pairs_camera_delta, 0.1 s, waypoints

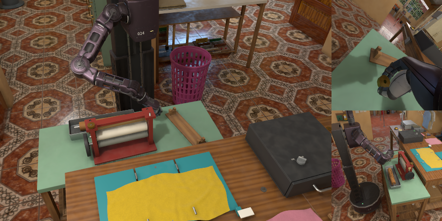R -64 17 1513, -1 75 66, 100 -2 4, 24, tips 13 21 104, 20 58 105, 5 57 105, -8 34 48, -18 34 44. Base. Camera 1080, 2 -75 -66

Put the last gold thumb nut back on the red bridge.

position x=+2 y=-55 z=-89 rotation rx=+0.1 ry=-0.3 rz=+0.5 grip=-14 thumb thumb_x=+2 thumb_y=+22 thumb_z=-7 index index_x=-1 index_y=-11 index_z=-3 middle middle_x=-1 middle_y=-10 middle_z=-4 ring ring_x=+0 ring_y=+0 ring_z=-1 little little_x=+0 little_y=+0 little_z=+0 | base forward=+0 left=+0 turn_left=+0.0
